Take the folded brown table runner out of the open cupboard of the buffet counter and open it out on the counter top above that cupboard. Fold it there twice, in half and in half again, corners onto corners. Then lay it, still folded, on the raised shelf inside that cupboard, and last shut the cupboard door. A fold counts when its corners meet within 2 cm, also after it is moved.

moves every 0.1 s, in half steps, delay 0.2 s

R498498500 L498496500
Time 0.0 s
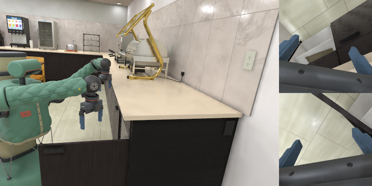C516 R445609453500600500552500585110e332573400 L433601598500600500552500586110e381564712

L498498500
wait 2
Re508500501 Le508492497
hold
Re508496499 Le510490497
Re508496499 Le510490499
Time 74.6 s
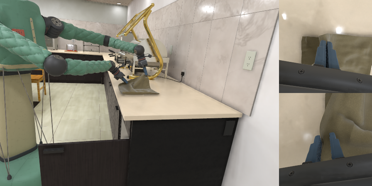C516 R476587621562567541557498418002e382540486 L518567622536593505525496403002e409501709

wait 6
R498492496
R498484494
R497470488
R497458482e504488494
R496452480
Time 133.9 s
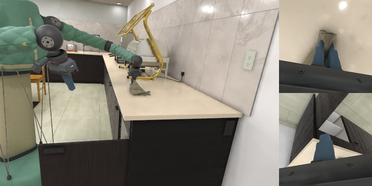C516 R433554422520591536412500548000e298519377 L490585620489593536595499532007e417514699

L498492498
hold
hold
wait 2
R498498500
R498500500 L498498502
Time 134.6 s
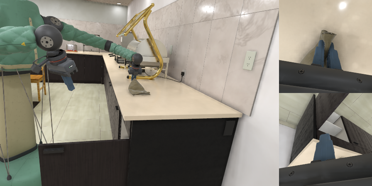C516 R433554422520591536412500548000e298519377 L490583620489593536595499532007e417513699

R498500500
hold
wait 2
L499486492498502498500
L503476484494504496500
L506462473489504493500
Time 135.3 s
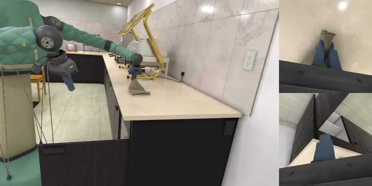C516 R433554422520591536412500548000e298519377 L490582620489593535595499531007e417513699

L509450463485506487500
L512434451479508484500
L514426445477510484500
L516426443477510484500
L515424441475512482500
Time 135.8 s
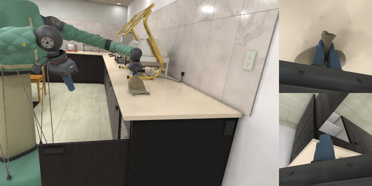C516 R433554422520591536412500548000e298519377 L493570610500597523596494526007e417510700

L515422441477514482500
L510426443481516483500
L502432444487520485500e519502481
L492436446493526485500
L482440449501532484500
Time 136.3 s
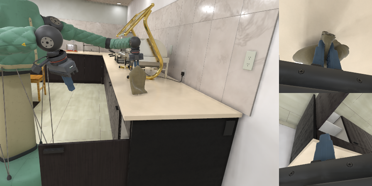C516 R433554422520591536412500548000e298519377 L497551595517599502597483516007e418507699

L476446452507534485500
L474448452509536485500
L474448452509538485500
L472448452509538485500
L472450454509538485500
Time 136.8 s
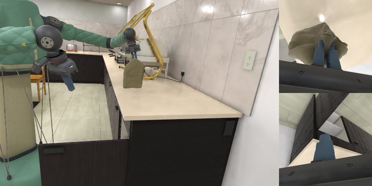C516 R433554422520591536412500548000e298519377 L493537581530595498594470484007e423507694

L468454450511538485500
L466460448513538485500
L464476449513536485500
L456492447515536485500
L450510448517534485500
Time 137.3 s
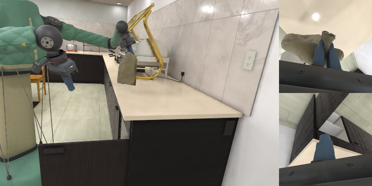C516 R433554422520591536412500548000e298519377 L485525568542591494577461449007e428509687

L444522444521534486500
L444528444521532486500
L441532442521534486500
L439532442521534484500
L442530444521534484500
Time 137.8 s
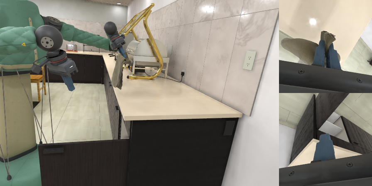C516 R433554422520591536412500548000e298519377 L472531553552585495551464421006e434515676

L444532444521532486490e527522440
L446536446521532486500e523526440
L450546454519530487500e516530449
L457558465517526489500
L472570478515520489500
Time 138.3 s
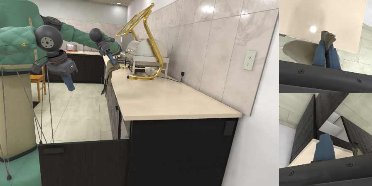C516 R433554422520591536412500548000e298519377 L456543537563578494517479404006e440521663

R498496502 L481584487513518491500
L485590493511516491500
L488594497511514491500
L490594499511512491500
L490596499511512491500
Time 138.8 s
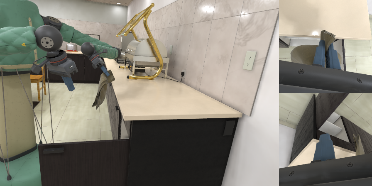C516 R433554422520591536412500548000e298519377 L451566533568573493500490400006e438530660

L490586497509512491500
L492568499510510493500
L492550499506508496500
L494530498504504496500
L496512500502502498500
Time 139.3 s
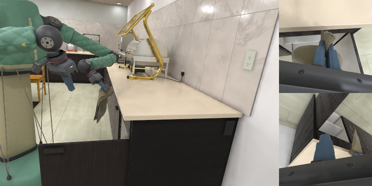C516 R433554422520591536412500548000e298519377 L449587532572569492491499400006e435538659

hold
hold
hold
hold
hold
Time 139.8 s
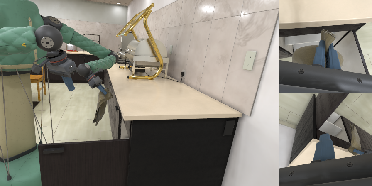C516 R433554422520591536412500548000e298519377 L449590532573568492490500401005e435539659

hold
hold
hold
hold
hold
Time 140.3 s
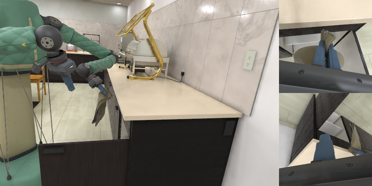C516 R433554422520591536412500548000e298519377 L449589532573568492490500401005e435539659

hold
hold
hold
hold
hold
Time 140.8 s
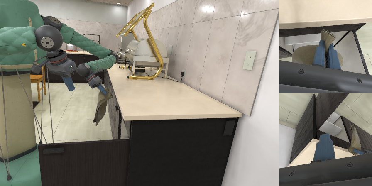C516 R433554422520591536412500548000e298519377 L449589532573568492490500401005e435539659

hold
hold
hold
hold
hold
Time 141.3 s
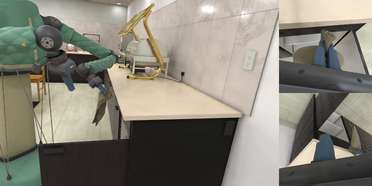C516 R433554422520591536412500548000e298519377 L449589532573568492490500401005e435539659

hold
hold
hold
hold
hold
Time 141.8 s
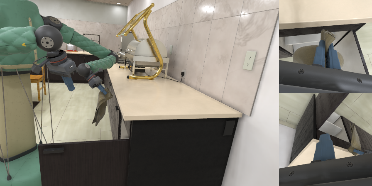C516 R433554422520591536412500548000e298519377 L449589532573568492490500401005e435539659

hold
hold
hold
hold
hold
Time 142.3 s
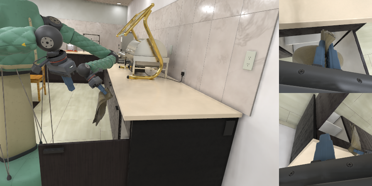C516 R433554422520591536412500548000e298519377 L449589532573568492490500401005e435539659

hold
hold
L498498500e498510494
Le484532499
Le474548502
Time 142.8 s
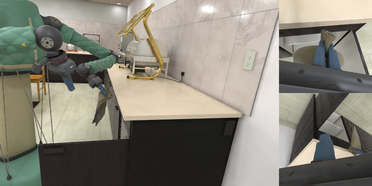C516 R433554422520591536412500548000e298519377 L449590532573568492490500401005e434540659

Le470552502
Le468554500
Le466554499
Le464556497
Le463554495
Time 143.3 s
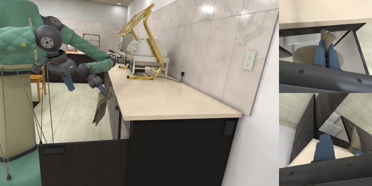C516 R433554422520591536412500548000e298519377 L449590532573568492489500401005e426553661

Le463554493
Le461556491
Le457556489
Le457556487
Le455554485
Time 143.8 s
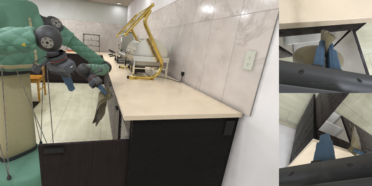C516 R433554422520591536412500548000e298519377 L449590532573568492489500401005e415567661

Le453558484
Le450556482
Le448556478
Le448554476
Le444556472
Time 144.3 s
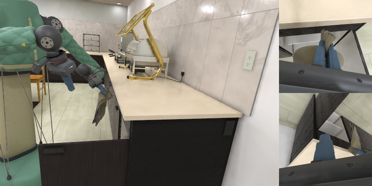C516 R433554422520591536412500548000e298519377 L449590532573568492489500401005e401582659

Le443554468
Le441552466
Le441552462
Le439552459
Le438548457
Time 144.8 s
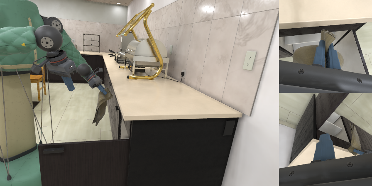C516 R433554422520591536412500548000e298519377 L449590532573568492489500401005e384596652

Le436544453
Le436542451
Le436540447
Le435538443
Le435536439
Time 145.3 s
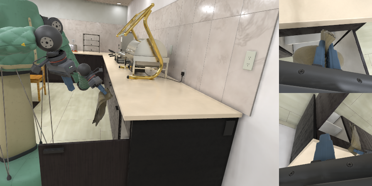C516 R433554422520591536412500548000e298519377 L449589532573568492489500401005e366608641

Le435532437
L500496502e435528433
Le437524433
Le443520436
hold
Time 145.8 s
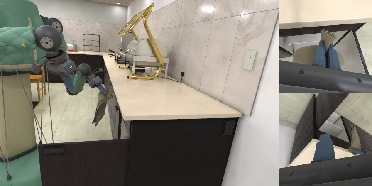C516 R433554422520591536412500548000e298519377 L449589532573568492489500401005e346617625

hold
L500498504e503500492
hold
hold
L498498502
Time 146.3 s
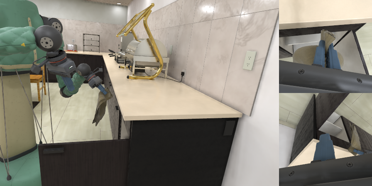C516 R433554422520591536412500548000e299519378 L449589532573568492489500401005e341618620

R498500502 L498500502
R498504502e510510503 L500506502e508508495
R498512502e510518503 L500514504e510516493
R500518504e510526503 L500520504e510524493
R500524504e510532505 L498526502e508528493
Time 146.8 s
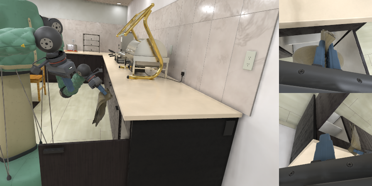C516 R432556422520591536412500548000e298521377 L449591532573568492489500401005e341620621

R500530502e510538505 L498532502e508534493
R498538502e510544503 L498538502e508540495
R498544502e508550505 L500544502e508542495
R498548502e508550505 L500548502e504542498
R500548504e508548505 L500548502e502540500
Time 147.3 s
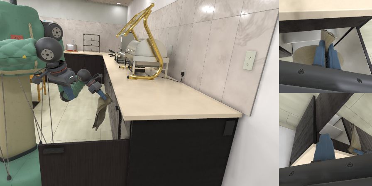C516 R433568421520591536412500548000e298531378 L449603532573568492489500401005e341630621

R500540504e510546505 L498542502e506540498
R498534504e510544503 L498538502e508540495
R498536502e508544503 L500536502e508542493
R498536502e510544503 L500536502e508540493
R498540502e510548505 L498540502e506542496
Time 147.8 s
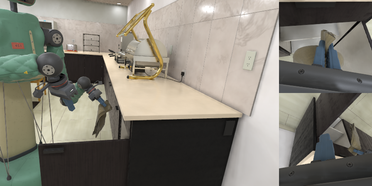C516 R433579422520591536412500548000e298542378 L449614532573568492489500401005e341641621

R500536502e510544503 L498538502e508540495
R500538502e510544503 L500540502e506542496
R500536504e510546503 L500538502e508542493
R498538504e508546505 L500538502e506542496
R498538502e508546503 L498540502e506540496
